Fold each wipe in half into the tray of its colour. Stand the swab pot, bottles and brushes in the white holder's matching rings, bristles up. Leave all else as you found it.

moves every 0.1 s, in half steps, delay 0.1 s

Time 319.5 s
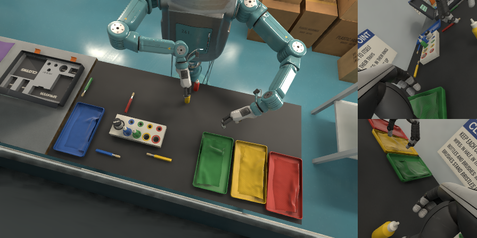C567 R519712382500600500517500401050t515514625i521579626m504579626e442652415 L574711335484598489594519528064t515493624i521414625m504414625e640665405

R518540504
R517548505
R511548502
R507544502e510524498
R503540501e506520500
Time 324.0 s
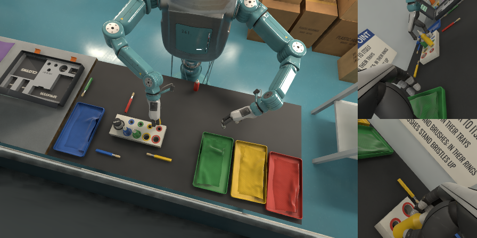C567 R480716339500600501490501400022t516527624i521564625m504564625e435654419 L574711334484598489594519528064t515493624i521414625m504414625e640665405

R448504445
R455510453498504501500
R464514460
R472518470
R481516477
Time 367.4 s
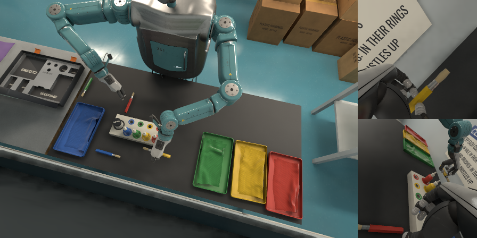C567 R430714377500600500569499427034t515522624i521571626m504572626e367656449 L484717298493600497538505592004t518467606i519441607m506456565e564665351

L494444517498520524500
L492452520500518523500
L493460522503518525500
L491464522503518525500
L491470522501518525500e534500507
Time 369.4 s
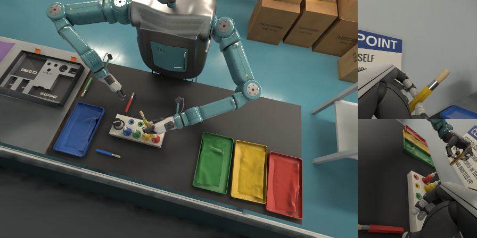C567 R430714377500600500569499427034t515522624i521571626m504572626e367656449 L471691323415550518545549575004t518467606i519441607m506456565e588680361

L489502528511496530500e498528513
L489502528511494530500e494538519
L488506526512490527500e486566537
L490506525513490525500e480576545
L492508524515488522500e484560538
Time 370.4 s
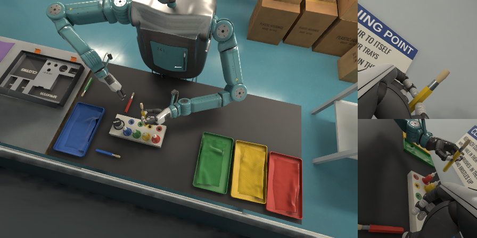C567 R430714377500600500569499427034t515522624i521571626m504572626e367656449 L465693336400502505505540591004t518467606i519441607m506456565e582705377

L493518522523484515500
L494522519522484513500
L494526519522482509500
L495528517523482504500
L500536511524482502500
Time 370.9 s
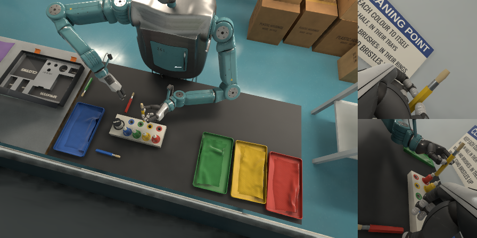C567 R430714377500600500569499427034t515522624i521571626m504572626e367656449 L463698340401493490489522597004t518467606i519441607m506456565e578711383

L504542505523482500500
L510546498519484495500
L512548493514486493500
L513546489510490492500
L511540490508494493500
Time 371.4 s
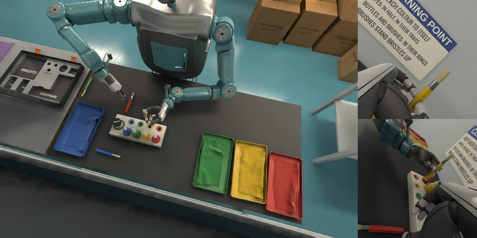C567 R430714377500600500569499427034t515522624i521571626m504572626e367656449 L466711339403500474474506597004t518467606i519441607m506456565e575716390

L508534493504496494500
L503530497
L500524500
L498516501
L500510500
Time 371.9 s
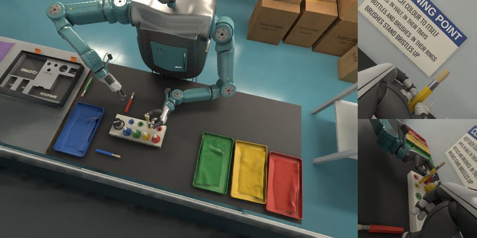C567 R430714377500600500569499427034t515522624i521571626m504572626e367656449 L467718338404502473473504596004t518467606i519441607m506456565e575717391

hold
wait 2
L497502499
L497504499
L500506500
L500510500
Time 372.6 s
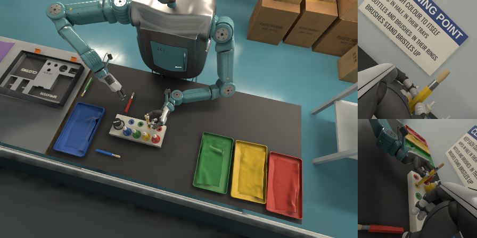C567 R430714377500600500569499427034t515522624i521571626m504572626e367656449 L467719338404502473473504596004t518467606i519441607m506456565e574718392

L500512500
L500514500
L500514500
L500512500t500497498i500503500
L500510500
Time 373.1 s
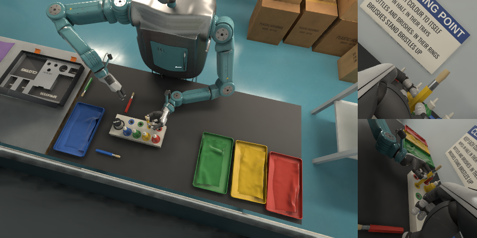C567 R430714377500600500569499427034t515522624i521571626m504572626e367656449 L467722338404502473473504596004t518467606i519441607m506456565e574718393

L500512500
L500514500
L500514500
L500512500
L500512500
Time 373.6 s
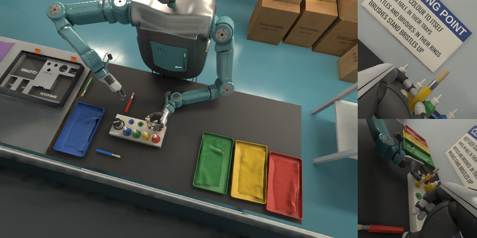C567 R430714377500600500569499427034t515522624i521571626m504572626e367656449 L467725338404502473473504596004t518467606i518440608m506456565e573719394

hold
hold
L500500500
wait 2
L500504500
L500508500t500499499
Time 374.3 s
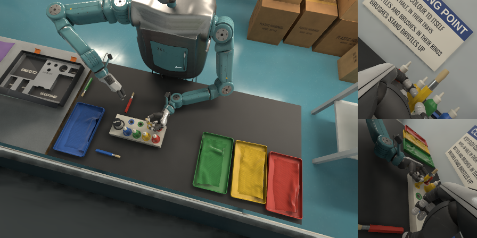C567 R430714377500600500569499427034t515522624i521571626m504572626e367656449 L467727338404502473473504596004t518467606i518440608m506456565e573719394

Lt500499500i500501500e501498496
Lt500501500i500499500
Lt500502500i500499500
Lt500502500i500498500
Lt500503500i500498500
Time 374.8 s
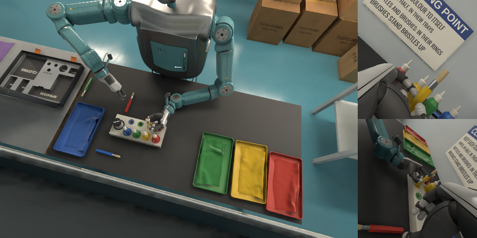C567 R430714377500600500569499427034t515522624i521571626m504572626e367656449 L467728338404502473473504596006t518468606i518439609m506456565e573719394

Lt499506501i499494499m500500502
Lt499509500i499491499m500501505
Lt499507500m500500506
Lm500500506
Lm500500505
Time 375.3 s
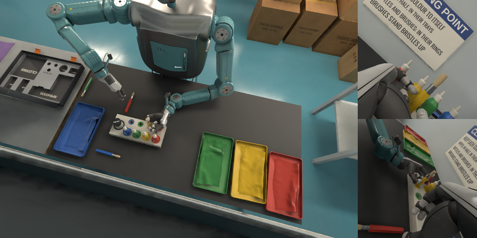C567 R430714377500600500569499427034t515522624i521571626m504572626e367656449 L467728338404502473473504596020t517477606i517429608m506456570e573719394

hold
hold
hold
hold
hold
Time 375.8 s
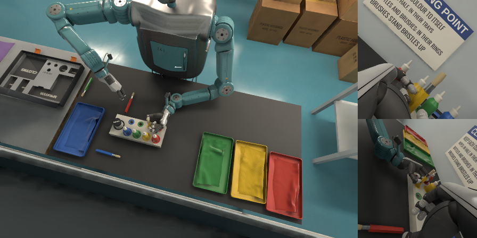C567 R430714377500600500569499427034t515522624i521571626m504572626e367656449 L467728338404502473473504596021t517478606i517429608m506456574e573719394

hold
hold
Rt500499500i500502500m500499499
Rt500492502i499510502m500491494
Rt500483502i497520502m501476477
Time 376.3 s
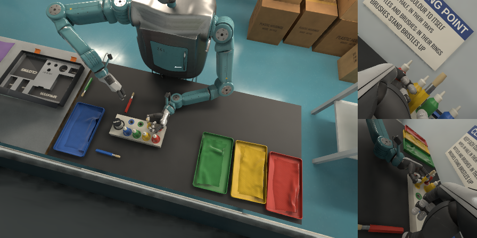C567 R430714377500600500569499427035t515522624i521573626m504571625e367656449 L467728338404502473473504596021t517478606i517429608m506456574e573719394

Rt500473500i495528498m502476462
Rt501477498m502485462
Rt500482496i497514496m501495476
Rm500497490
Rm500499494
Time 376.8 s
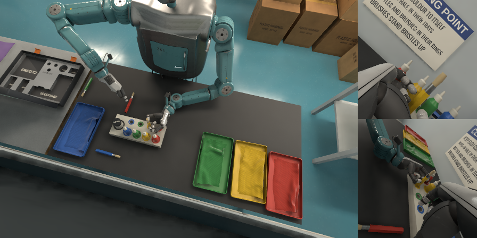C567 R430714377500600500569499427070t515489623i515605624m506544579e367656449 L467728338404502473473504596021t517478606i517429608m506456574e573719394

Rt500498500
hold
Rt500509502i500491502m500500499
R494502500500504500500t500515502i500485502 L508498504
R487504500500508500500t500515500i500483497 L517496505
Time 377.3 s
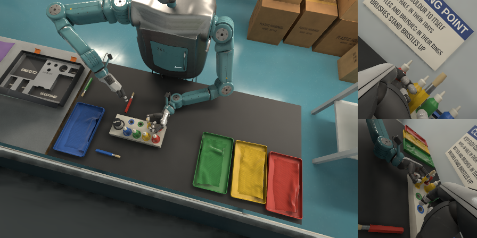C567 R430714377500600500569499427065t515492624i515600625m506544575e367656449 L467728338404502473473504596021t517478606i517429608m506456574e573719394

R480506503500512500500t500512495i500488492 L528496507
R474506503500516500500t500510488i500489484 L536494510
R467508503500520500500t501511484i501490486 L540488522498504501500
R460512502500524500500t501509487i501490491 L537486531496510499500
R453514505500528500500t501511492i501490497 L524488536492518495500
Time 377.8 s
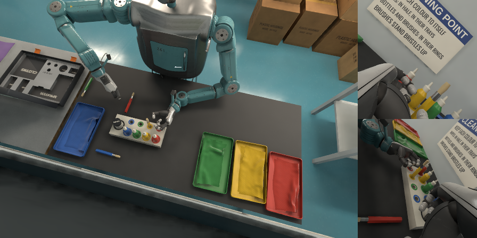C567 R423716378501600500558499418032t516513611i516577609m506544575e366656454 L475726342403502475475505597021t517478606i517429608m506456574e581717395

R446516505500532500500t501510497i501494499 L508490533488524490500
R444516504500534500500t501505499i501495500 L498490530484526487500
R444516504501534502500 L493492526483526487500
R444516504501534502500 L489494523483528487500
R444516505500534500500t500501500 L488496519482526485500
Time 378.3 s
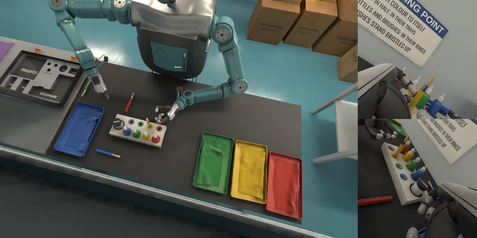C567 R409720379500600500531500405018t517523606i517568608m506543575e367655463 L476724351401511495497519598021t517478606i517429608m506456574e590712393

R444516505500534500500 L486496520482526485500
R444514504500532500500t500503500 L486496520482526485500e504478469
R444516504501534502500t500500499i500498499m500500499 L485496518482524485500
R446516505501534502500t500502499i500496499m500500497 L483496517482524485500
R449514506500534500500t500501500i500499500m501500500 L483496517480526486500
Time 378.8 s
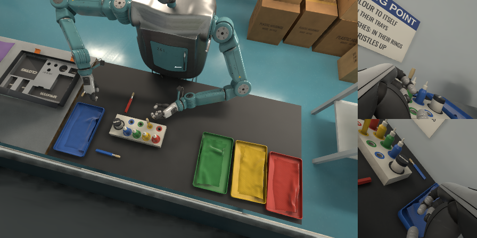C567 R394724380500600500501500400015t517525606i517567607m506543574e367654468 L472723357404525514522533592021t517478606i517429608m506456574e592707386

R451514507498534501500t500503500i500498500m500500499 L482498515480526486500
R458514509501534502500t500501501i500502501m500500502 L480498516482524485500
R464512511501534502500 L480498516482524485500t500497500i500503500
R470510511500532500500m500500501 L480498516480524486500t500499500i500502499
R478510515500532500500t500499500 L480498516480522486500t500497500i500504499m500500498
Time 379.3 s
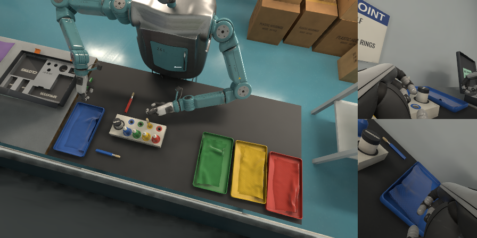C567 R383728382500600500470500405013t517527607i518567608m506543574e368653470 L468723361414541529547544577019t517477606i517430608m506456574e590703379

R483510517500534500500 L478498516480524486500t500497500i500502500m500500501
R487510517500534500500 L476498517480524486500t500499500i500502500m500501500e477498483
R489508517500534500500 L478498515480522486500m500500501e475508494
R489508517501534502500 L480502514480522486500i500501500e475506494
R490508519501534502500 L478502515477522485500t501497499i501503499m500500498e471496485
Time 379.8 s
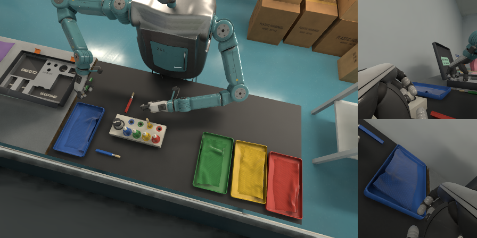C567 R378730386500600500442500418014t517526606i518567608m506543574e368654470 L462724366427557537567549556015t517475606i517433607m506457574e584702374

R492508518500534500500 L476500515477522485500t501500500i500501500m500500501
R492508518500534500500 L478500515479522484500t501499500i500499500m500500501
R490508519500532500500 L478502515480522486500t500500501
R490508519500532500500 L476502515480522486500
R492508518500534500500 L476502515477520485500
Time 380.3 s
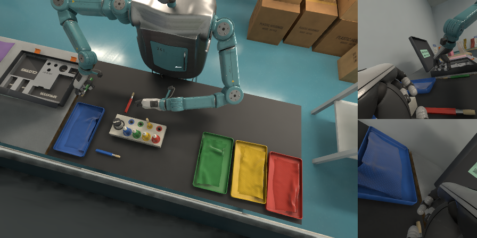C567 R376732391500600499420500439014t517526606i518567608m506543574e368655468 L457725370443573537582547532014t517474606i517433607m506457574e576699369

R492508518500534500500 L476504515477520485500
R492508518502534499500 L476506515477520485500
R490508519503534501500 L476504515477520485500
R489510517501534502500 L476506515477520483500
R489510517500534500500 L474506516479520482500
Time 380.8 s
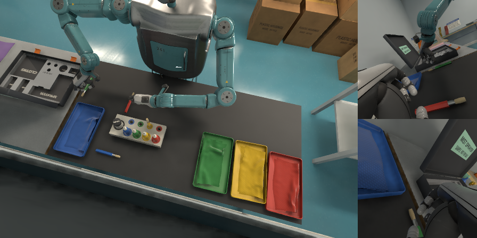C567 R373734396500600500406500467014t517526606i518567608m506543574e367657465 L451727374461587529592539506014t517473607i517433607m506457574e565694363

R490508519500532500500 L474508516479518482500
R492508518500532500500 L474508516477518483500
R492508518500534500500 L474512516477518483500
R492508518502534499500 L470514517477518483500
R490508519500534500500 L468518516477516483500
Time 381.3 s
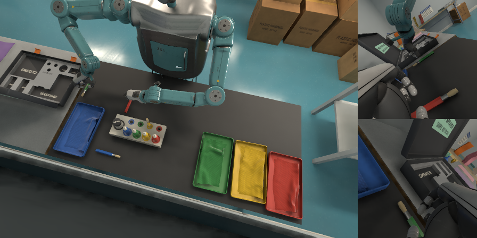C567 R371736401500600500400500497014t517526606i518567608m506543574e367658462 L445730377480597516596523484014t517473607i517433607m506457574e550687359

R491506516500530500500 L469520514480512482500
R492506514500526500500 L471522513483508483500
R493506511500522500500e499496485 L474524511488506485500
R495504510500518500500e499496492 L477524508491502488500
R496502506500514500500 L482524504494500489500
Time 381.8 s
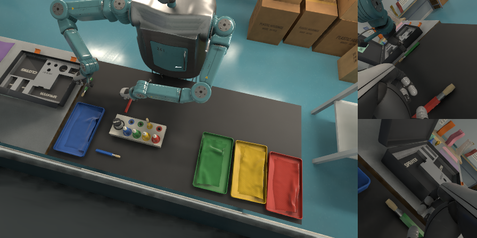C567 R369738405500600499402500522014t517526606i518567608m506543574e367659459 L438736380496600502596505473014t517473607i517433607m506457574e534683361

R498504507502510499500 L486518503497498492500
L494510500
hold
hold
L500500500
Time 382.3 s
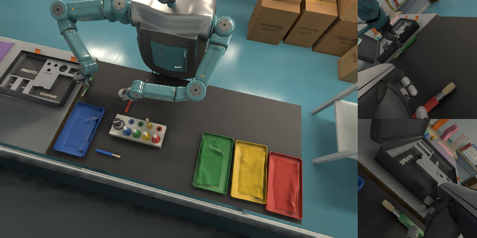C567 R368738406500600500404500528014t517526606i518567608m506543574e367659459 L436739381500600500596500473014t517473607i517433607m506457574e529683363

hold
R498502501 L500502500
R496504501 L500504500
R495510504 L500510500
R495516504 L499514498
R494520502 L499518498
R494522502 L498522501
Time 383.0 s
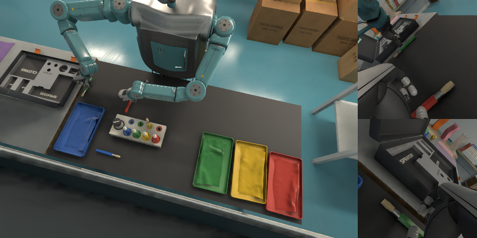C567 R367740406500600500404500528014t517526606i518567608m506543574e367659459 L435741380500600500596500474014t517473607i517433607m506457574e529684363

R494524502 L498522501
R498524501 L500522500
R500522500 L500518500
R500518500 L500516500e502520510
R500514500 L500512500e502520510
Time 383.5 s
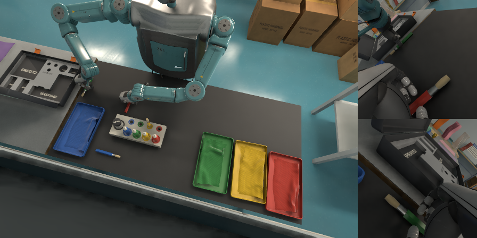C567 R366747406500600500404500528014t517526606i518567608m506543574e367661457 L435746380500600500596500473014t517473607i517433607m506457574e528687365

R500510500 L500510500
hold
Li500500501
hold
Ri499501501
hold
Rt501503500i500498501 Lt500497500i500502501
Rt501505500i501496501 Lt500495500i500505501
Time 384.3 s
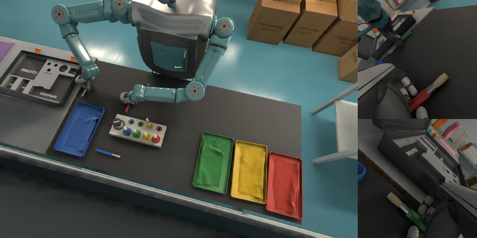C567 R366748406500600500404500528014t517526606i517567607m506543574e367662456 L435748380500600500596500474014t517474607i518433607m506457574e529689367

hold
Ri500495500 Li500505500
R504506499t500502500i500495500 Lt500498500i500505500
Li500505500
Rt500502500i500496500 Lt500498500i500505500
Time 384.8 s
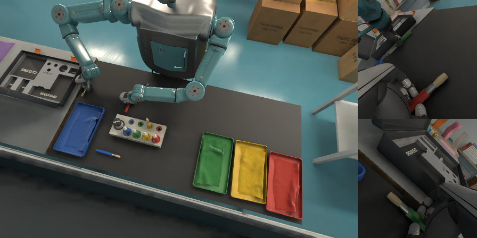C567 R366748406500600500404500528006t518531606i518563607m506543574e367662456 L435748380500600500596500474006t517468607i518439608m506457574e528689367

Rt500502500i500496500 Lt500501500i500501500
Rt500503500i500496501 Lt500499499i500502499m500500498
Rt500499500i500500501 Lt501498498i501503498m500500497
Rt500501499i500498499m500500499 Lt501497498i501504498m500500497
Rt500502499i500497499m500500497 Li501504499m500500497
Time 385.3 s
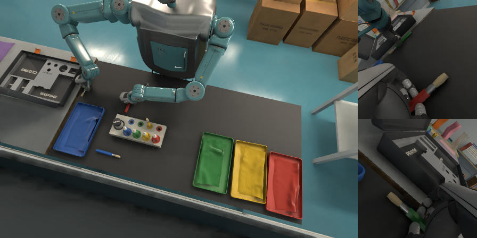C567 R366748406499600500404500528005t517532606i518561607m506543574e367662456 L435748380500600500596500474004t518468606i518440607m506456572e528689367

Lm500500497
Rm500500497 Lm500500497
Rm500500497 Lm500500497
Rt501502499m500500497 Lm500500497
Rm500500497
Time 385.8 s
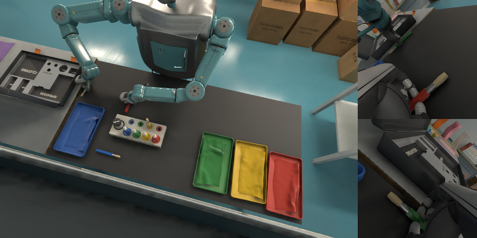C567 R366748406499600500404500528004t517533606i518561607m506543570e367662456 L435748380500600500596500474004t518467606i519440607m506456568e528689367

Rm500500497 Lm500499498
R502500499m500500497 L502500499
R502494499m500501498 L502492499
R502486499i501496499m500501498 L502486499
R503480501t500503499 L500480500
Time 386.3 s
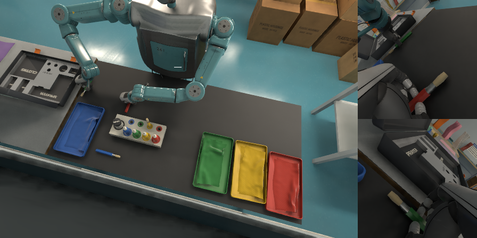C567 R366747406500600500404500528004t518533606i518560607m506544565e367662457 L435746380500600500596500473004t518467606i519440608m506455565e529689366

R501480502 L500480500
R500482500 L500480500
R499482498 L500482500
R499480498 L500482500
R500480500 L500482500
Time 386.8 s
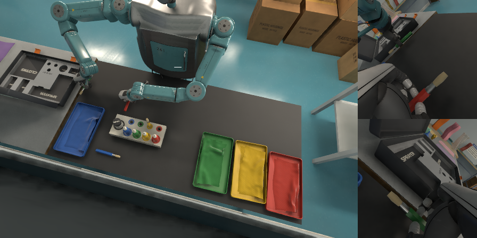C567 R366742406500600500404500528004t518533606i519560607m506544564e367660458 L435742380500600500596500473004t518467606i519440608m506455565e529687365

R501482502 L500480500
R500486500 L500486500
hold
L499498498
R500500500
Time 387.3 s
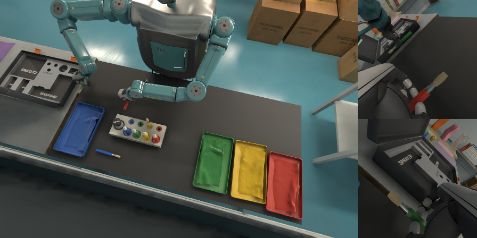C567 R366739406500600500404500528004t518533606i519560607m506544564e367659460 L435739380500600500596500473004t518467606i519440608m506455565e529685364

hold
hold
R502494495497498499500 L504494501499502503500
R507490489495496498500 L508486499499502504500
R510484481494494496500 L512476498501502508500
R513480478492492495500 L516472498504502511500
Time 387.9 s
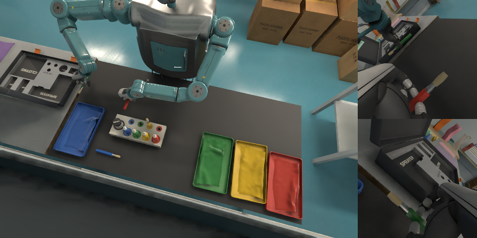C567 R367737405501600498403502526004t518533606i519560607m506544564e367659460 L436736380498600500596502473004t518467606i519440608m506455565e530685363

R516476475490488489500 L523468494507500514500
R522474473488484485500 L527468492513498517500
R525474470489480483500 L528468490517494517500
R528474471489478481500 L529470487520492518500
R528476471489476481500 L529474487520490520500
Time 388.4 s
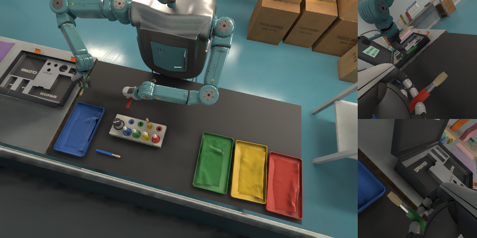C567 R373731397514598490402515511004t518533606i519560607m506544564e367656463 L442728379483598509595519476004t518467606i519440608m506455565e542687360

R528478473489476481500 L529478487522488520500
R529480474489474483500 L527480486521486518500
R530480476489474483500 L525482487521486518500
R530480476489474483500 L526486489521486518500t499499500i500504498m500500499
R530482476487474483500 L525486487521486518500
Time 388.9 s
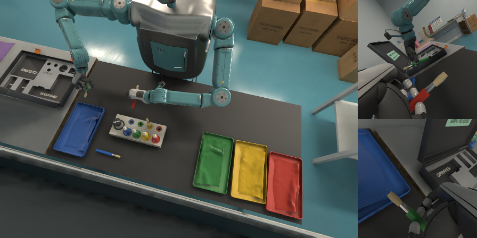C567 R383724390535593486407533484004t518533606i519560607m506544564e367654468 L449722375463589526592540494004t518467606i518440608m506455565e560694362

R528484477488472485500 L523486487521484516500e545514513
R528484477486472486500 L523488487521484516500
R528484477486474486500 L523488487521484516500
R530484478486474486500 L523490487521484516500
R530486478484474487500 L523490487521482516500
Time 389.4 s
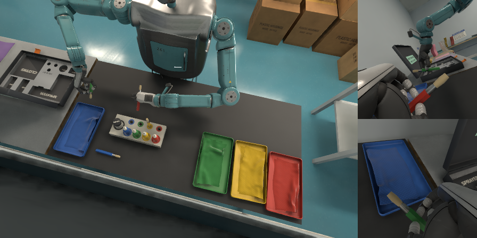C567 R390720384549586486417540461004t518533606i519560607m506544564e368653470 L454718373448578534585551514004t518468607i518441607m506455564e570697366

R530486478483474489500 L523492487520482514500
R530486478483474489500 L523490487520482514500
R530486478483474487500 L523492487520482514500
R532488478481476488500 L520492486520482514500
R533488479479476490500 L520494486520482514500
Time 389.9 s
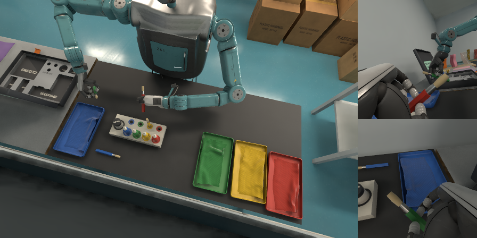C567 R400716378562577486436540434004t518533606i519560607m506544564e368653470 L460715369431562537572557539004t518468607i518441607m506455564e581703374

R535488479478478491500 L520494486520482514500
R535488479477478489500 L521494488520482514500t500497498
R535488479477478489500 L521494488520480514500
R535488479477480489500 L521494488520480514500
R537488478475482490500 L520494486520480514500
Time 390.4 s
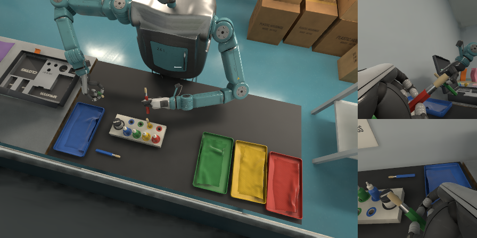C567 R409713373570569485453530417004t518533606i519560607m506544564e368653469 L465712365419547534558556559004t518467607i518441607m506455564e587706380

R539490477472484489500 L520494486519480512500e523500515
R540490477471488489500 L519494487519480512500e523482494
R540490477469490490500 L519494487520480514500e522478490
R540490477471492489500 L519496482519478512500e518490502
R540492477470494488500 L518496485519480512500e513500512
